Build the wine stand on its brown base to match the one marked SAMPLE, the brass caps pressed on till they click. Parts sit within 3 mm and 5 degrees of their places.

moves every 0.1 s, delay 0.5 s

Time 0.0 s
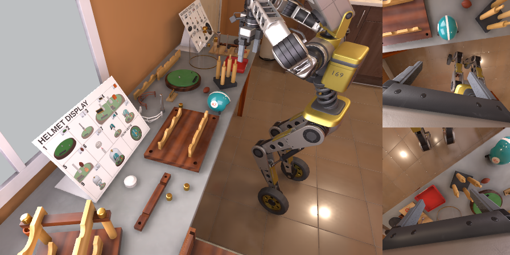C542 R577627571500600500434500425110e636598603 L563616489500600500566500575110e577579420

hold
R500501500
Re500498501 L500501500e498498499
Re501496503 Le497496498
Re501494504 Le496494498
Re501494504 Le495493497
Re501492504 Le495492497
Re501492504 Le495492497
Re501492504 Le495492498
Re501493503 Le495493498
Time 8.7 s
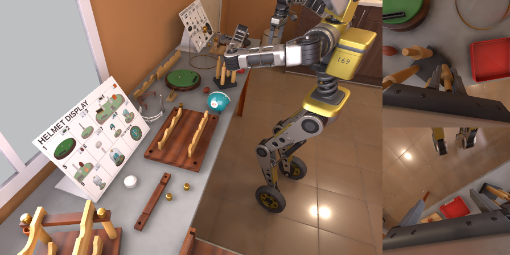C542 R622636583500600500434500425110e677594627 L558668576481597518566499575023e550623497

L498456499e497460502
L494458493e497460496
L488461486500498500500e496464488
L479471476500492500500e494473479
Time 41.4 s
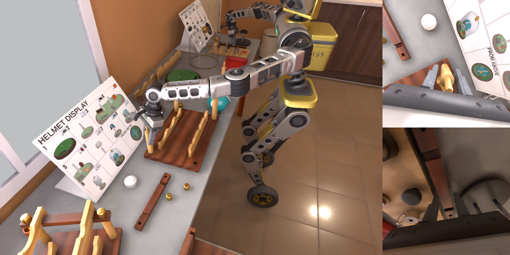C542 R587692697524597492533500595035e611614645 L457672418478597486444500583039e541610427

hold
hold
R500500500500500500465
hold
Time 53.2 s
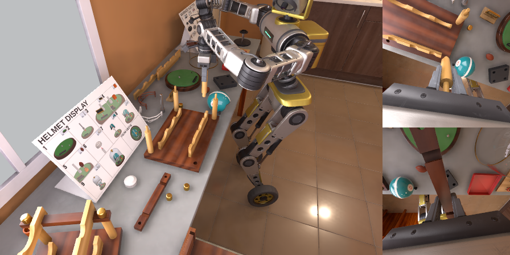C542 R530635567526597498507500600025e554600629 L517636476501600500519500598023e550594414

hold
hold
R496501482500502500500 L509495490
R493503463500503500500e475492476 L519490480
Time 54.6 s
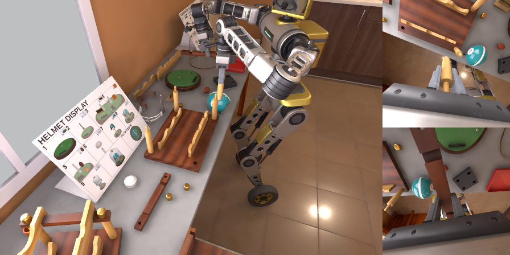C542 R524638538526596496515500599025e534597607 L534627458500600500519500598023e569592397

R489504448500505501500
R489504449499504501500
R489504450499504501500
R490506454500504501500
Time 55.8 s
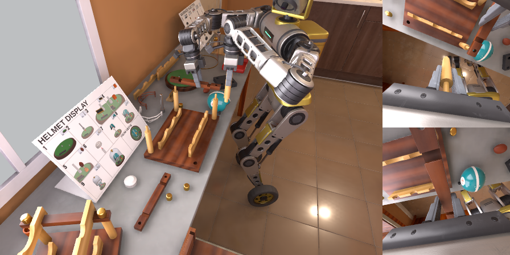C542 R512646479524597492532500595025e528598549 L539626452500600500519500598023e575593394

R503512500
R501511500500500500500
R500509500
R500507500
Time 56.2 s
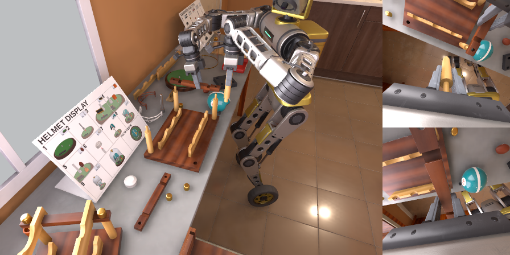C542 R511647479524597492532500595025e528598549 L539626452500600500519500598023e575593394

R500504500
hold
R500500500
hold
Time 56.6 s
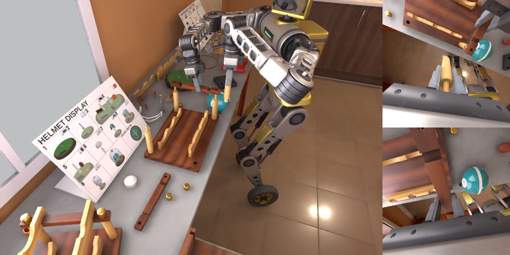C542 R512651479525597492533500594025e527601550 L539626452501600500519500598023e575593394

R500501500
R500505500
R500510500
R500512500
R500511500
R500508500500500501500
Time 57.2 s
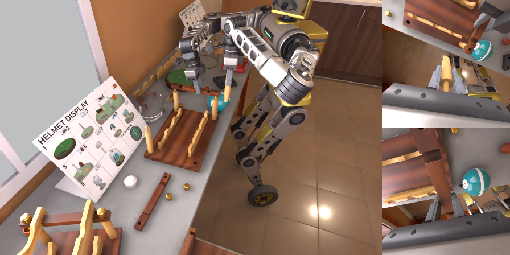C542 R512654479525597492533500594025e527602550 L539626452500600500519500598023e575593394

R500505500
hold
R500502500
hold
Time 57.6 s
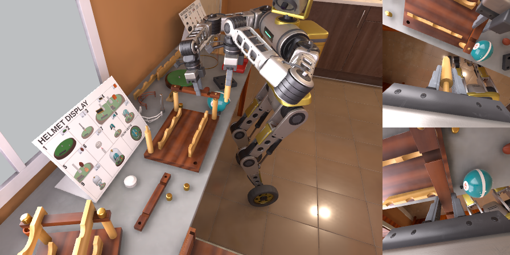C542 R512657479525597492533500595025e527604550 L539626452500600500519500598023e575593394

hold
R500503500500500500516
hold
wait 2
R501492502 L496504493500497500500
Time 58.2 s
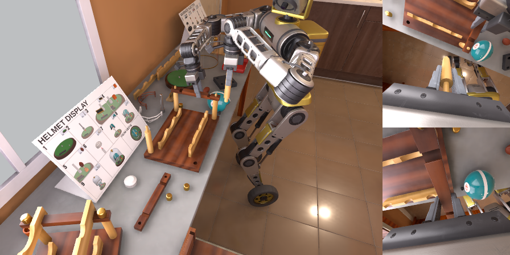C542 R512659479524597492533500595025e527605550 L539626452500600500519500598023e575593394

R501480505500501500500 L488512480500491500500
R504475516501505501497 L481519469500486500500
R511479533502510502500 L477523463500483500500
R515484546502513502497 L476525461500482500500
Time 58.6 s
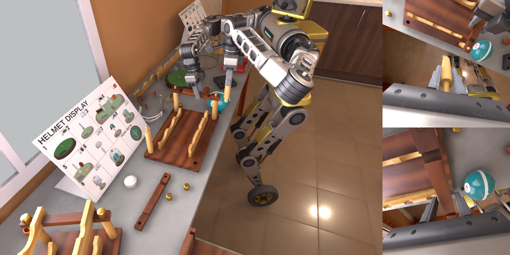C542 R512660479524597492533500595041e527605550 L539626452501600500519500598023e575593394

R516485550502514502500 L476525459499482501500
R516485550502514502500 L475525459499482501500
R516485550502514502500 L475525459500482501500
R515486551503514502500 L475525459500482501500e500504499
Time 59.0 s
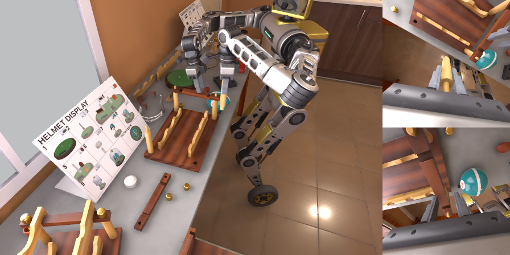C542 R514652484522597491537500593038e526602555 L533632443501600500504500600023e579596392

R515486551503514502500 L475525459499482501500e496503500
R515487552502514502497 L475525460499482500500e492504503
R514488553503514502500 L476525462500483500500
R513488553503515502500 L481523471500487501500
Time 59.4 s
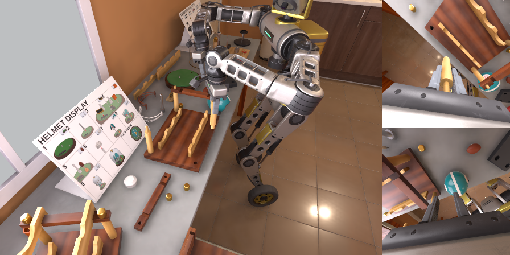C542 R521646505516598489556500583035e525597579 L522643426501600500477500597023e583600390

R513489553504515502500 L489521483499493501500
R513490553504515501500 L495514494499497501500
R512491554504515501500 L498506499
R511492555504515501500
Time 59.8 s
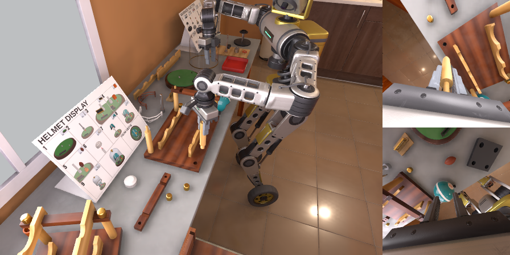C542 R527640527510599490572500570032e531593601 L511654408501600501452500588023e582602391

R510493555504514501500
R509494555504514501500
R508495555504515501500 L500500500
R507496556504515501500
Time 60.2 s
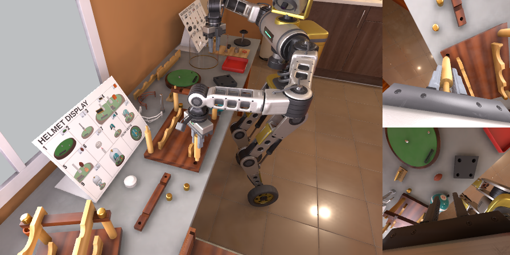C542 R533635550505600493586500552032e545591621 L507661402500600500444500583023e579604392

R506497556504515500500
R505498557504515500500
R505500557504515500500
R504501557505515500500
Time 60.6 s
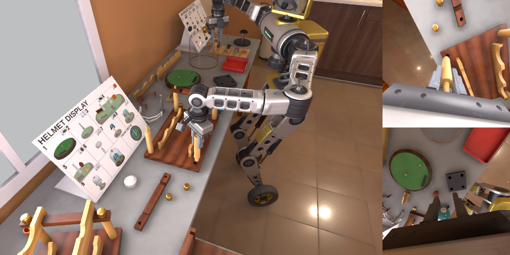C542 R537632573501600497595500532032e564594637 L507662402500600500444500583023e579604392

R502503557505515499500e532510502
R501504557505515499500e526510501 Le500502501
R501504557504515499500e521508499
R500505557504515500500e520501500
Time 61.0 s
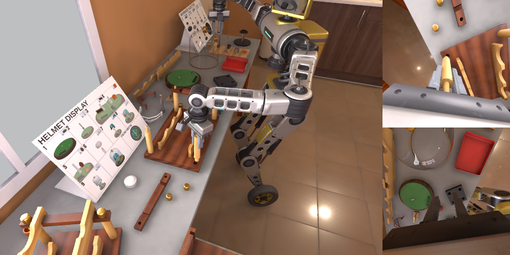C542 R540631597500600502599500510032e586599644 L507662402500600500444500583023e579604392

R499507557505515500500e516494500
R499507556505515499500e511489499 Le499500500
R498508556504515499500
R497509557504515498500
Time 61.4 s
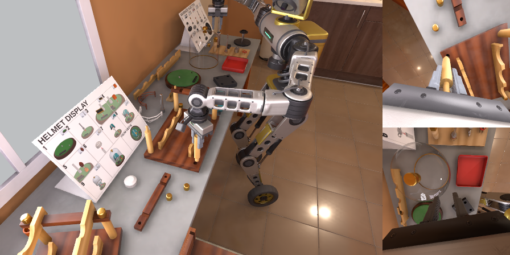C542 R542633621502600507599499488032e600603645 L507662402500600500444500583023e579605392

R497510557504515498500
R496510555504514498500
R495511555504514498500
R494512555504514498500
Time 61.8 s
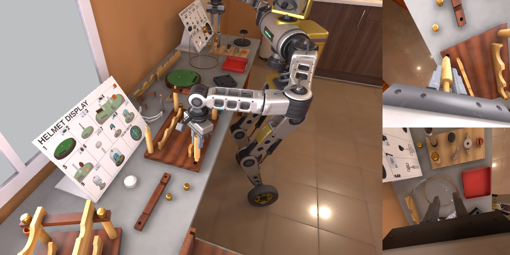C542 R542635644506599512594499466032e607601645 L507662402500600500444500583023e579605392

R495512555504514498500
R495516553505514498500
R496524548505515498500
R497535538504511498500
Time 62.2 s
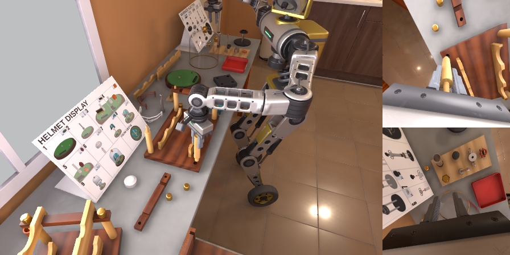C542 R540639668511598514584498446032e604600645 L507662402500600500444500583023e579605392

R498546524502505499500
R499552512
R500554505
R500549502
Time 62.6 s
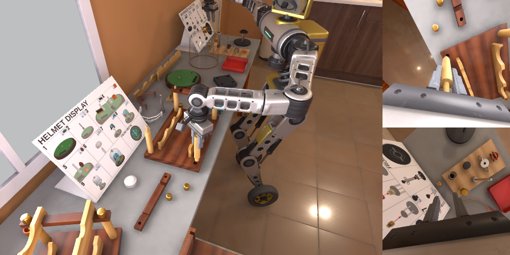C542 R538646691518597516571499430032e592600645 L507662402500600500444500583023e579605392

R500539501
R500525500
R500510500
hold
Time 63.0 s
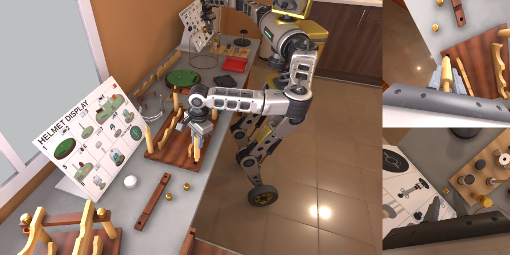C542 R538665699520597516566499424032e581603643 L507662402500600500444500583023e579605392

hold
R500500500
hold
L498504501
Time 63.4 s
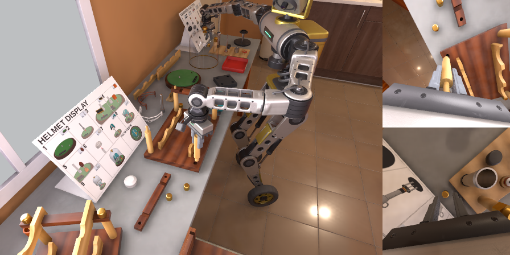C542 R538680699520597517566499425032e577608642 L507662402500600500444500583023e579605392

L496509502
L497511501
L499510500
L500509500
L500507500
L500504500
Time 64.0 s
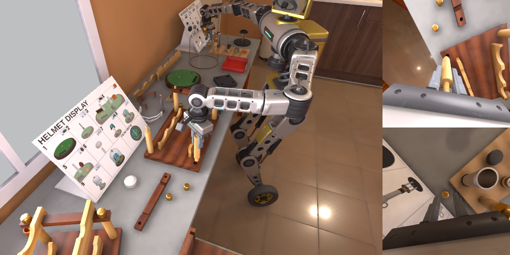C542 R538680700520597517566499425032e577608642 L507662402500600500444500583023e578605392

hold
hold
L500499500500500499500
hold
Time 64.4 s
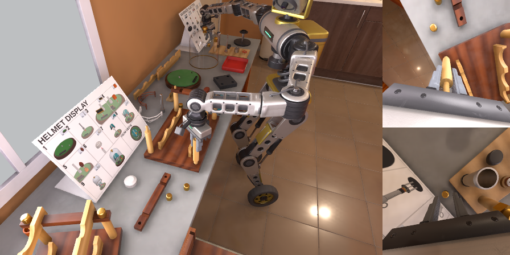C542 R538680700520597517566499425032e577608642 L506667402500600500444500583023e577606392

hold
L501500500
hold
L501503500
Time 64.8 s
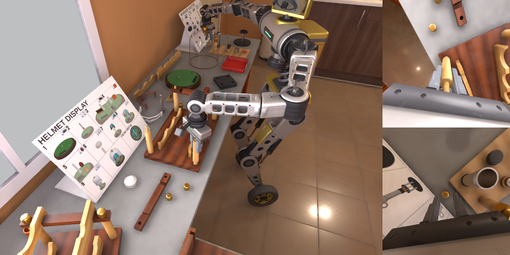C542 R538680700520597517566499425032e577608642 L506668402500600500444500583023e577607392

L501509500
L501512500
L501511500
L501507500
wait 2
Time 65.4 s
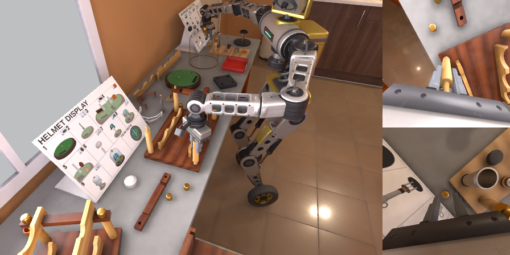C542 R538680700520597517566499425032e577608642 L506668402500600500444500583023e577607393

R498508502 L501502500500500499516
R497517503501500501500
R497523502 L499501500500500500500
R499524501
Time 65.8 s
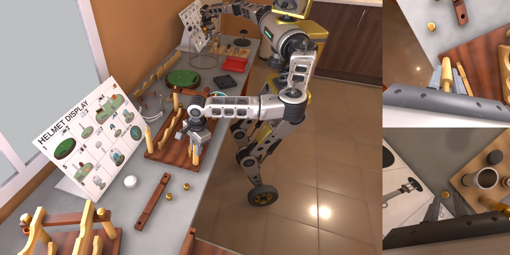C542 R538680700520597517566499425032e577608642 L506672402500600500444500583023e577608393

R500521500 L500499500
R500515500
R500511501
R500509500
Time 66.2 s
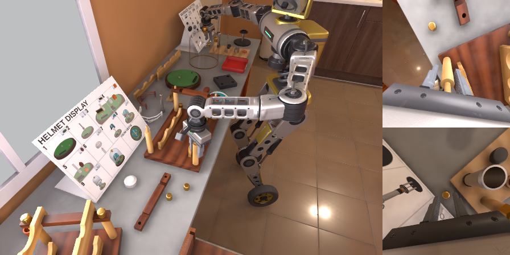C542 R537684700520597517566500425032e574611641 L506673402501600500444500583039e577608393

R500505500
hold
hold
R500500500500500500468
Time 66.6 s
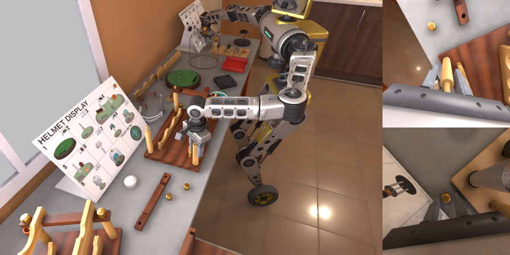C542 R537692700519597517566500425032e570616638 L506672402500600500444500583039e577608393

R500500500
hold
hold
hold
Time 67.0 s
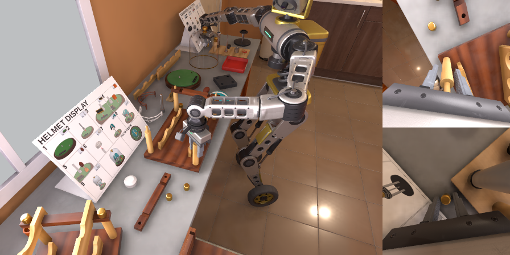C542 R537695701519597517566501425032e568619636 L506672402500600500444500583039e577608393

hold
R499484500 L500486500
R499467500 L500471501
R501457501 L501460502
R501456500 L504459506e503484497
R500455500 L511465519
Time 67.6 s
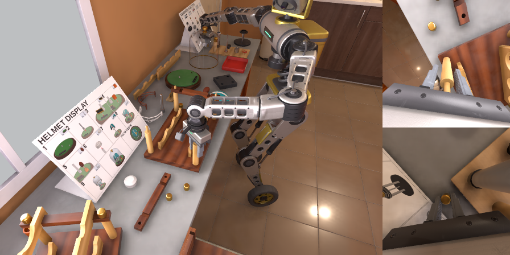C542 R537695701519597517566501425022e568619636 L506672402500600500444500583039e577608393

R500454499 L520474532
R498455497 L525483540
R496456493 L526489542
R491459484499496499500 L522495536
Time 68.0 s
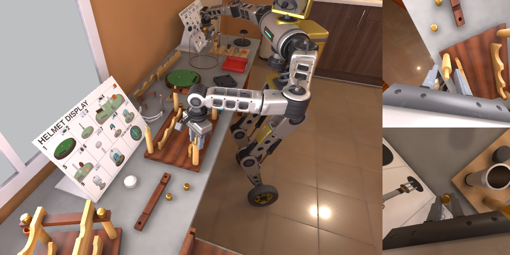C542 R537681701519597518566501425022e574611641 L507660403500600500444500583039e578605392

R487462475499492499500 L516500526
R482469465500489500500 L509502514
R478476458500486500500
R476482454499485499500
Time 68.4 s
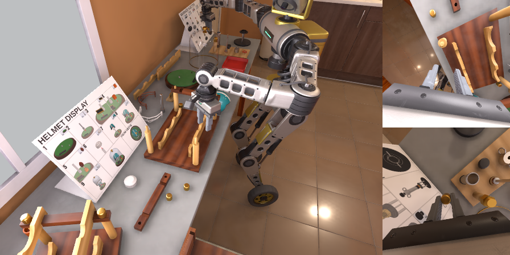C542 R536661700519597518566501425022e580604643 L515649417500600500444500583039e582601391

R475485453499485499500
R475486452499486500500
R476486451499486500500
R476487451499485500500
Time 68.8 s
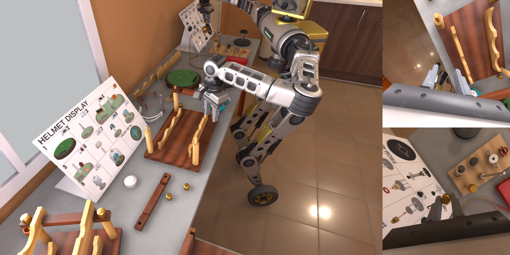C542 R530646688517597520575501434022e584601644 L521649426500600500444500583039e583601390

R477488451499485500500
R478489451500485500500
R479489450500485500500
R479490450499485500500
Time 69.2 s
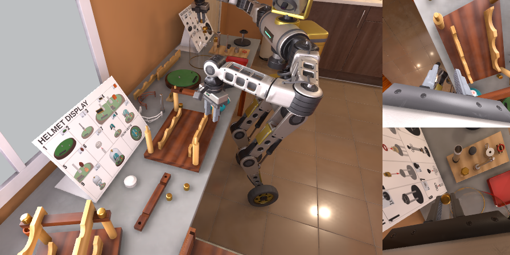C542 R520639668513597523587500451022e583601644 L521649426500600500444500583039e583601390

R480491450499485500500
R481492449500485500500
R481493448500485500500
R482494448500485500500e477479485 Le500500499
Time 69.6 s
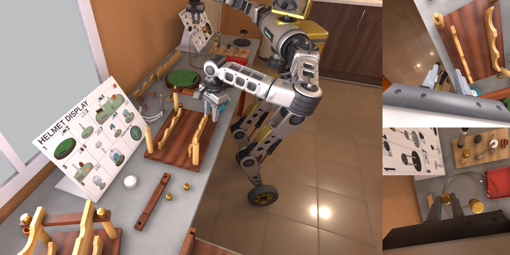C542 R510634647507597525596500472022e576601642 L521649426500600500444500583039e583601390

R483494448499485500500e480473485
R485495447499485500500e479475482
R486498446499485500500e478478479
R487499447500485500500e477484477
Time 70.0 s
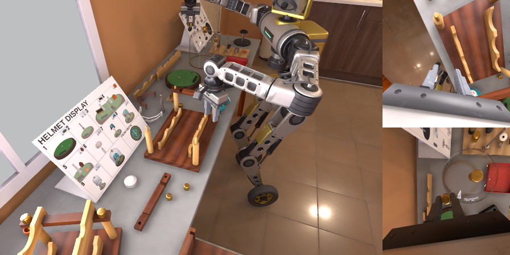C542 R501630625501597526600500495022e565601637 L521649426500600500444500583039e583601390

R488500447500485500500e475491474
R489502446499485500500
R490502445499485500500
R491503445500485500500
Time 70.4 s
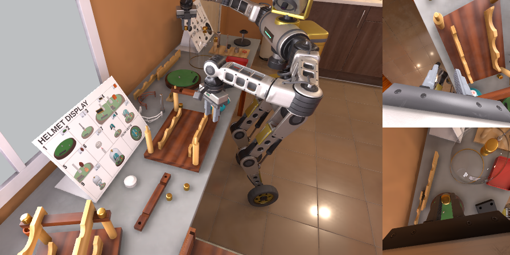C542 R494628602496597525598500517022e554592630 L521649426500600500444500583039e583601390

R492504445500484501500
R493506445499484501500
R494507446499485500500
R494507446500485500500
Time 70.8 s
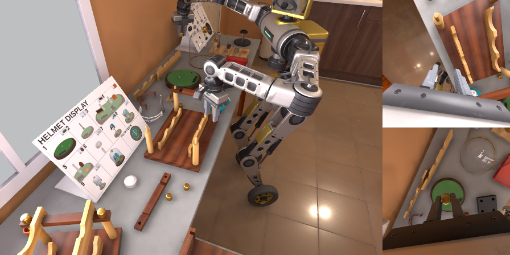C542 R488628579491597523592500539022e544587619 L521649426500600500444500583039e583601390

R495508445500485501500
R496509445499485501500
R497509446499486500500
R498510446500486500500
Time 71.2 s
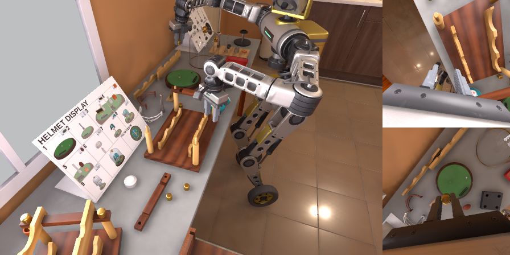C542 R485630555485597520581500559022e534587605 L521649426500600500444500583039e583601390

R499512445500485501500
R499512445499485501500
R499512446499486501500
R499511448500486501500
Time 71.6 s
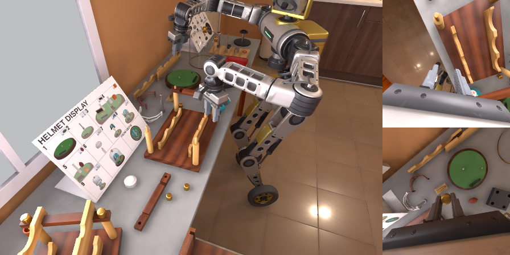C542 R483634531481597516565500576022e528588588 L521649426500600500444500583039e583601390

R499511452500487500500
R500514468499491500500
R500516485499496501500
R499510496
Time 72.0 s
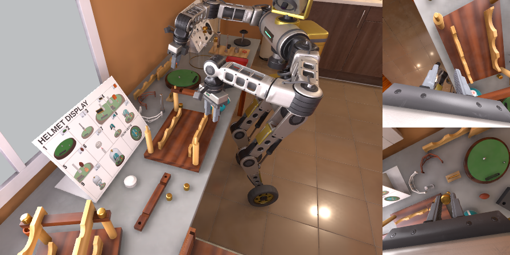C542 R482639508478597512548500588022e525590568 L521649426500600500444500583039e583601390

hold
hold
hold
hold
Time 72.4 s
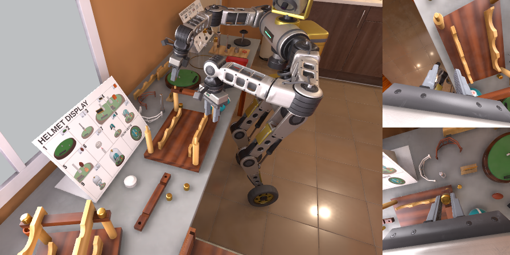C542 R482645490476597508533500594022e528593551 L521649426500600500444500583039e583601390

hold
R501504501
R503508501
R503510501
R501509500
R500508500
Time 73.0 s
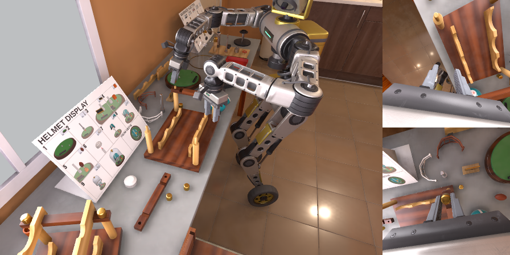C542 R482646490475597508533501594022e528595550 L521649426500600500444500583039e583601390

R500506500
R500503500
R500501500
hold
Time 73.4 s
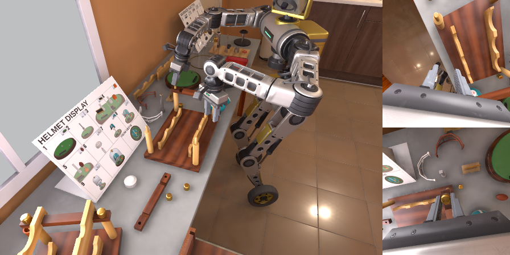C542 R482650490475597508533501594022e527596551 L521649426500600500444500583039e583601390

hold
R500503500
R500506500
R500509500
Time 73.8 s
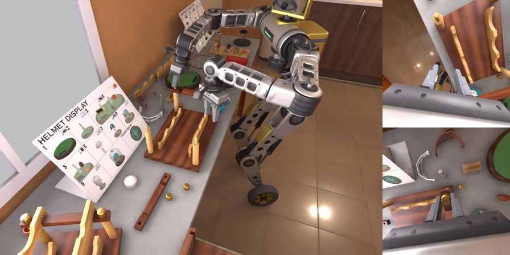C542 R482652490475597508533501594022e527597551 L521649426500600500444500583039e583601390

R500512500
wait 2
R500508501
R500504501
R500501500
R500498500
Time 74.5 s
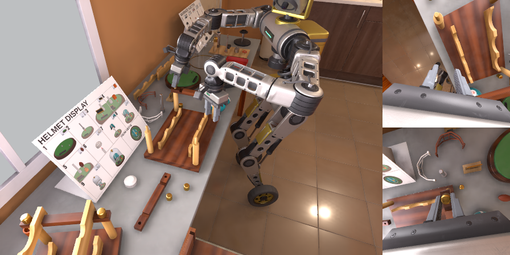C542 R482652490474596507533502594022e527598551 L521648426500600500444500583039e583601390

R500497500
hold
hold
hold
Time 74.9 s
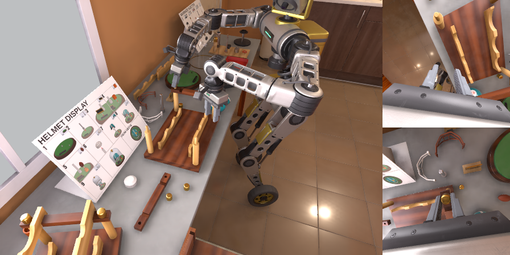C542 R482652490475596507533501594022e527597551 L521649426500600500444500583039e583601390

R501501499501500500500
R502503499 L500500500
R502505499
R501505500
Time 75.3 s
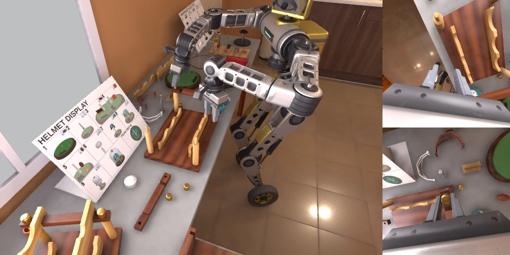C542 R482651490475597508533501594022e527597551 L521649426500600500444500583039e583601390

R500504500
hold
R500500500
hold
hold
